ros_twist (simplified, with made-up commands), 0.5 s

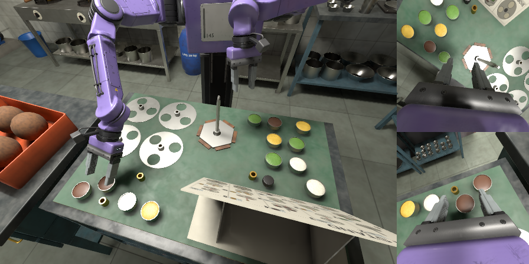R 725 -423 90, 64 -31 -71, -43 -90 0, 72. L 473 41 226, 31 8 -95, 22 -98 -1, 45. Camera 979 -84 613, -63 -4 -78, -1 100 -5

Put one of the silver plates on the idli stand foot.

right_twist: {linear: {x: 0.000, y: 0.000, z: 0.000}, angular: {x: 0.00, y: 0.00, z: 0.00}}
right_gripper: {position: 0.072}
left_twist: {linear: {x: -0.055, y: -0.175, z: -0.088}, angular: {x: -0.01, y: -0.38, z: -0.62}}
left_gripper: {position: 0.045}
